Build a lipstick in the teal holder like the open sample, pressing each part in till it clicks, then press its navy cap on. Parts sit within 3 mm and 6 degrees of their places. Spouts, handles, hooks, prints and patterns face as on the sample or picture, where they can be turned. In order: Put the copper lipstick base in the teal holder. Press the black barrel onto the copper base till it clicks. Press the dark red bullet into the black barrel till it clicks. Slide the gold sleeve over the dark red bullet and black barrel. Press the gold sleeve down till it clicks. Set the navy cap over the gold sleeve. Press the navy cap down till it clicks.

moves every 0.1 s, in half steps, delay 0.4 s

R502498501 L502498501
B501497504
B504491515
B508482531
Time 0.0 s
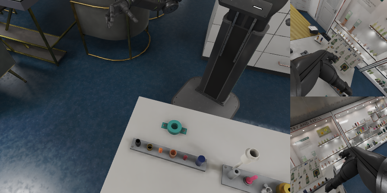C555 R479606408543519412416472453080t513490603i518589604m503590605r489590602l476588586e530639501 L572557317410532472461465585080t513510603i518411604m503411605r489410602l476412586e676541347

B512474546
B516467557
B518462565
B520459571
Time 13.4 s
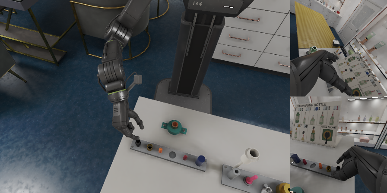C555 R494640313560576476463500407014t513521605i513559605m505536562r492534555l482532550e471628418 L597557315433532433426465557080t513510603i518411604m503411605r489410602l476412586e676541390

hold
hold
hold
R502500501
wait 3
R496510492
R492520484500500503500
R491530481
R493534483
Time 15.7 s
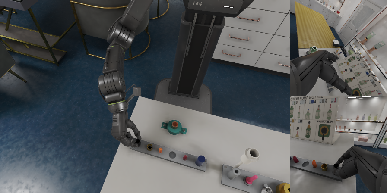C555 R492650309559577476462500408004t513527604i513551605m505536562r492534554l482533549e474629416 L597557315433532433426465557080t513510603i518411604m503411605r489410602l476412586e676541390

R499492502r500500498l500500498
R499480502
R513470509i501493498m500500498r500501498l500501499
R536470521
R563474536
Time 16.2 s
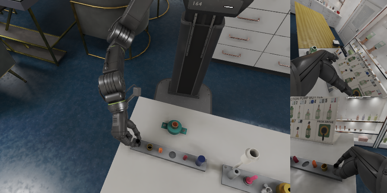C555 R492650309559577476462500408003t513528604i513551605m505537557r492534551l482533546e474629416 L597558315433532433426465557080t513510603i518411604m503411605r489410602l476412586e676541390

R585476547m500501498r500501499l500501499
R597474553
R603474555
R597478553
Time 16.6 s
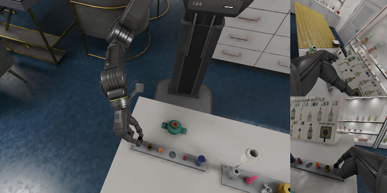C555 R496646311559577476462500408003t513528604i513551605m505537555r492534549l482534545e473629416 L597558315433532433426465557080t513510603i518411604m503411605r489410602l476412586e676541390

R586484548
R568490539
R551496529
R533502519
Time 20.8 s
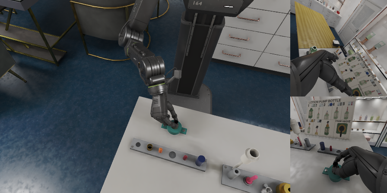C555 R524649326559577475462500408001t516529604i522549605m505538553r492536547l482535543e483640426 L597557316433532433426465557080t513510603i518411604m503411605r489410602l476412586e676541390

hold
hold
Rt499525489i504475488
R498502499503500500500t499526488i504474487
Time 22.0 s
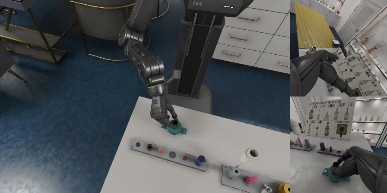C555 R524649325560576474462498407002t517529604i514550605m505538553r492536547l482535543e483640427 L597558315433532433426465557080t513510603i518411604m503411605r489410602l476412586e676541389

R502498501t500498500i500501500
Rt500498500i500502500
Rt500498500i500502500
Rt498494500i499506500m500499503r500500501l500500502
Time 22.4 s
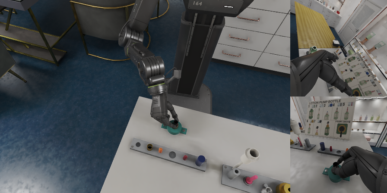C555 R524649326560576475462499407003t517528604i513551605m505538553r492536547l482535543e483640426 L598558315433532433426465557080t513510603i518411604m503411605r489410602l476412586e676541390

Rt497495500i499507500r500497503l500499503
Rt496496500i499505500m500500506r500498505l501498505
Ri500501500m500500505r500499503
Rm500500505r500500502l500500503
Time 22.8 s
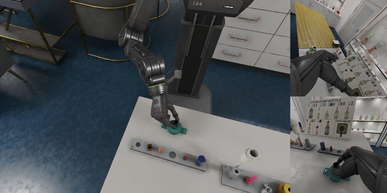C555 R524649326559577476462500407007t517525604i514553605m505538553r492536547l482535543e483640426 L597558315433532433426465557080t513510603i518411604m503411605r489410602l476412586e676541390

R499498502t499500500m500500502r500500502l500500501
R499486502m500500502l500500502
R500472500m500500502r500500502
R504454488r500500502
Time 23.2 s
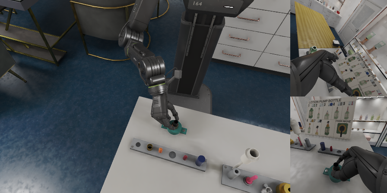C555 R524649325559577476462500407014t513521604i513559605m505537559r492534552l482533548e483640426 L597558315433532433426465557080t513510603i518411604m503411605r489410602l476412586e676541390

R509444470t500502500i500498500
R521452436498500499500t500504499i500496499
R530472408t500501500i500498500
R533496396498500496500t500503499i500496499
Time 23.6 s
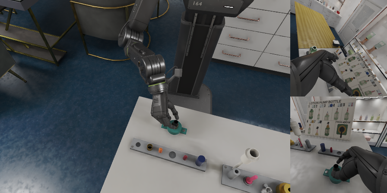C555 R524646325559577476462500407014t513521604i513558605m505536562r492534554l482533550e483639425 L597558315433532433426465557080t513510603i518411604m503411605r489410602l476412586e676541390

R530512403t500499501i500501501
R524520429498502496500t500503499i500497499
R514522453t500499501i500502501
R508516476i500501500
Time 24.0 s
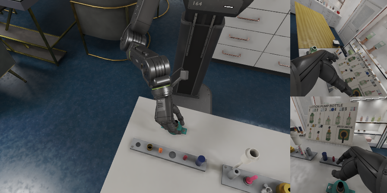C555 R528640314560576476462500407010t513523604i513556605m505536562r492534555l482533550e486636415 L597558315433532433426465557080t513510603i518411604m503411605r489410602l476412586e676541390

R503508490498500499500
hold
R499500502
hold
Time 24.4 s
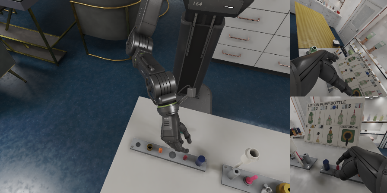C555 R531643302561575475462500407009t513524604i513555605m505536562r492534555l482533550e493633405 L598558315433532433426465557080t513510603i518411604m503411605r489410602l476412586e676541390

hold
hold
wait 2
R496498502
hold
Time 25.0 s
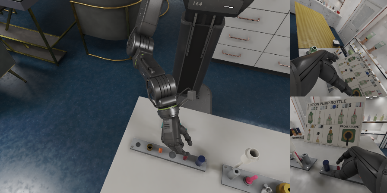C555 R532643301562575475462500407011t513523605i513556605m505536562r492534555l482533550e494632404 L598558315433532433426465557080t513510603i518411604m503411605r489410602l476412586e676541390

hold
R499498502
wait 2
R496508492
R493516483
R492526480e495486486
R492532484e485486489
R493532493e486490495
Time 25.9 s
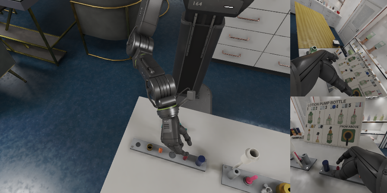C555 R531643301562575475462500407011t513523605i513556605m505536562r492534555l482533550e494632404 L598558315433532433426465557080t513510603i518411604m503411605r489410602l476412586e676541390

R495528496t500504500i500498500e494496498
R497520500t500506500i500496500
R499514502t500506500i500496500
Rt500505500i500495500
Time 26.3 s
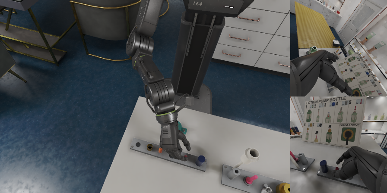C555 R531647298562575475462500407011t513523605i513556605m505537562r492534555l482533550e493631403 L598558315433532433426465557080t513510603i518411604m503411605r489410602l476412586e676541390

Rt500502499i500499499
Rt500506498i501496499m500500499r500500499l500500499
Ri501496499m500500497r500500497l501500498
Rt499504499i500498500
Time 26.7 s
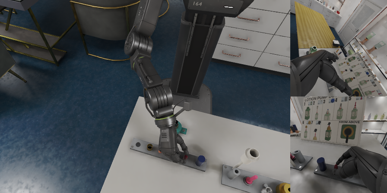C555 R530651297562575475462500407005t513527605i513553605m505536562r492534555l482533550e492630402 L598558315433532433426465557080t513510603i518411604m503411605r489410602l476412586e676541390

Rt499503499i500498499m500500497l501500498
Rm500500498r500501498l500500498
Rm500500498
R499492502l500501499
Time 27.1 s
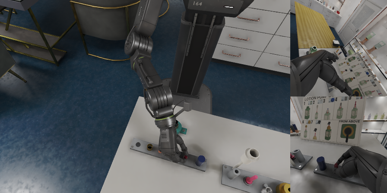C555 R530652297562575475462500407001t514530604i514550605m505537561r492534554l482533549e492630403 L598558315433532433426465557080t513510603i518411604m503411605r489410602l476412586e676541390

R500480503m500500499l500501499
R495468516t500504499i500497499
R490460545m500500499
R482456576r499500499
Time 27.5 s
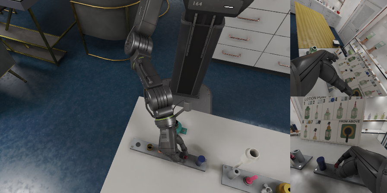C555 R530652297562575475462500407001t514529604i513550605m506537558r492534551l482533547e492630403 L598558315433532433426465557080t513510603i518411604m503411605r489410602l476412586e676541390

R478452602498500499500
R475452610t501504499i501496499m500500499l500500499
R477456607t501505499i501495499r500501499
R480468589m500500498
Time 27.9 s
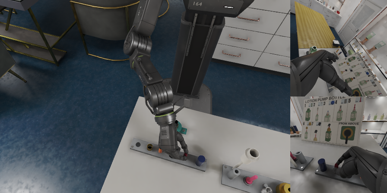C555 R529648299562575475462500407001t513530604i513550605m506537557r492535551l482534546e491631404 L598558315433532433426465557080t513510603i518411604m503411605r489410602l476412586e676541390

R487482569t501506498i501494498r500501499l500501499
R492492546r500500499
R496496526
Rt501505499i500495499
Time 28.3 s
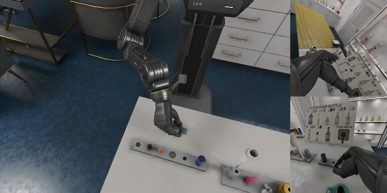C555 R526640316562574474461499408001t513530604i514550605m506537556r491535550l482534545e483635416 L597558315433532433426465557080t513510603i518411604m503411605r489410602l476412586e676541390

Rt501503499i500497499l501499500
Rm500500501r500500501l501499501
Ri500497499m500500502
Rr500500502l500500501
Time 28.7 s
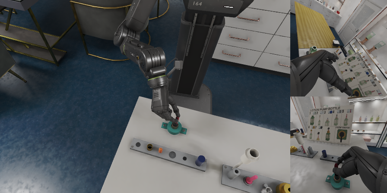C555 R524638325562574474462499408000t513530604i514550605m506537555r492535549l482535544e479636422 L597558315433532433426465557080t513510603i518411604m503411605r489410602l476412586e676541390

hold
hold
R500500503500498500500
R500504503500494500500
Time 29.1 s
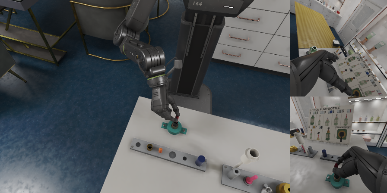C555 R524638325562574474462500407001t514530604i513550605m506537556r492535549l482534545e478636423 L597558315433532433426465557080t513510603i518411604m503411605r489410602l476412586e676541390

R500506503500492500500
R500510503
R500510503500496500500
R500512503
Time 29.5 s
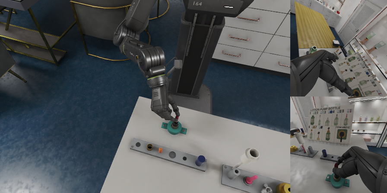C555 R524638325562574475463500407001t514530604i513550605m506537557r492535551l482534546e478636423 L597558315433532433426465557080t513510603i518411604m503411605r489410602l476412586e676541390

R500512503
R499512502
R499510502
hold
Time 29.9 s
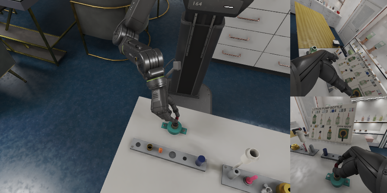C555 R524640325563574477466500406001t514530604i513550605m506537557r492535551l482534546e478636423 L597558315433532433426465557080t513510603i518411604m503411605r489410602l476412586e676541390

hold
hold
hold
R500502503t500507498i501492498
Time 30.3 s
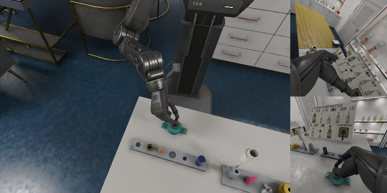C555 R524642326563574477466500406001t514530604i513550605m506537557r492535551l482534546e478636424 L597558315433532433426465557080t513510603i518411604m503411605r489410602l476412586e676541390

R500506503500498500500t501512496i502487496m500500499r500500499
R499510502t501514495i502486495m500501498r500500498l500501498
R499516502500496500500m500500498
R499520502500496500500t501515495i503485494m500500498r500501498
R499522502500496500500t500518493i503482492m500500498r500501498l500500499
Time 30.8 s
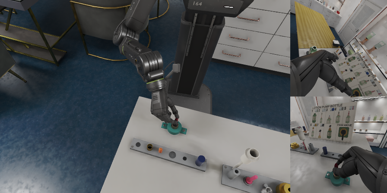C555 R524642326563574477466500406000t513530604i513550605m506537557r492535551l482534546e478636424 L597558315433532433426465557080t513510603i518411604m503411605r489410602l476412586e676541390

Rt500522491i504480490
Rt499524489i501476488m500501499
R502514501t499527487i499474485
Rt500529485i504471483
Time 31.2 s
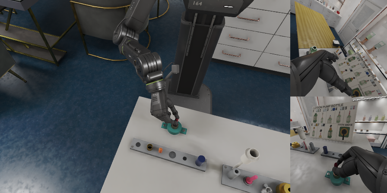C555 R524643326564574478468499405000t516531604i514549605m506537554r492536548l482535544e478636424 L598557316433532433426465557080t513510603i518411604m503411605r489410602l476412586e676541390

hold
hold
R502506501t500525488i504477488e495496496
R502498501t499518493i502483493e494494495
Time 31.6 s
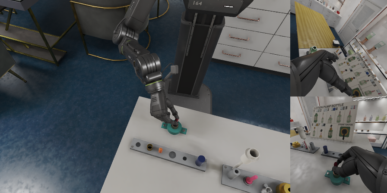C555 R524644326564574478469499405000t516532604i515549605m506538553r492536547l481535543e477636424 L598558316433532433426465557080t513510603i518411604m503411605r489410602l476412586e676541390

Rt500506498i501494498e496494495
Rt501500500i501500500
R500500503t501499500i501501500
Rt500499500i500502500
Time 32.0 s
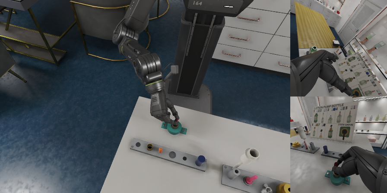C555 R524644326564574478469499405000t516531604i514549604m506538553r492536547l481535543e477636424 L598558316433532433426465557080t513510603i518411604m503411605r489410602l476412586e676541389

Rt500498500i500502500
Rt500496500i500504500
hold
Rt499496500m500499503r500500501l500499502
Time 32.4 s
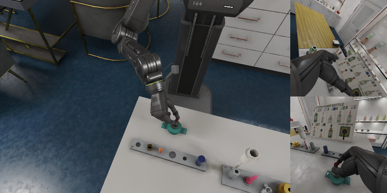C555 R524643325564574479469500405002t517529604i514551605m506538553r492536547l481535543e477635424 L597558315433532433426465557080t513510603i518411604m503411605r489410602l476412586e676541390

Rt498497500i499501500m500499506r500500503l500499503
R499496502t497498500i499501500m500498506r500499503
R499486502m499500506r500498506l501498503
R499472502t498496500i499504500m500500502l501499503
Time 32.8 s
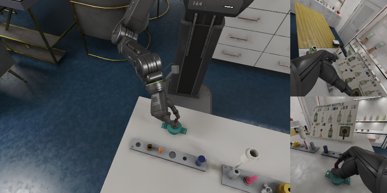C555 R524644325564574479469500405008t516526604i514554605m506538553r492536547l481535543e477635424 L597558315433532433426465557080t513510603i518411604m503411605r489410602l476412586e676541390

R496450499t499495500m500500502
R487436493500502500500t499496500m500500502r500500502
R466438475500504503500l500500501
R442456458500504503500i500501500l500500501
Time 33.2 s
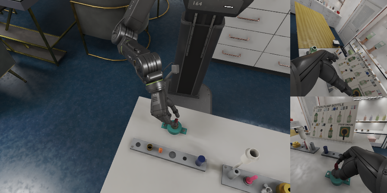C555 R524642325564574479469500405010t514523604i513556605m505536560r492534552l482533547e477635424 L597558315433532433426465557080t513510603i518411604m503411605r489410602l476412586e676541390

R423494442500504503500l500500501
R419528439500506503500
R425552446500506503500
R439558458500506503500
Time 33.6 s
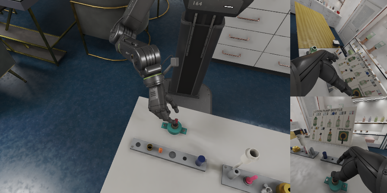C555 R521633323563575478468500405016t513519604i513559605m505536562r492534555l482533549e475632420 L598558315433532433426465557080t513510603i518411604m503411605r489410602l476412586e676541390

R457550471500506503500
R471540482500506503500
R486526492500506503500
hold
